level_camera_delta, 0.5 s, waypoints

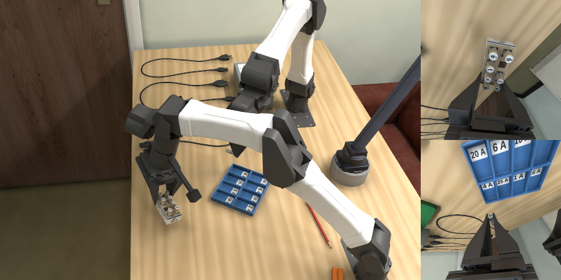R 83 798 808, -38 91 14, -48 -6 -88, 9. L -107 817 665, -23 97 2, -86 -19 -47, 36. Camera 869, 1 68 73, 100 -1 0

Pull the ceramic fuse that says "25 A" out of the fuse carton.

R507492481496501507497 L490532503503485496490
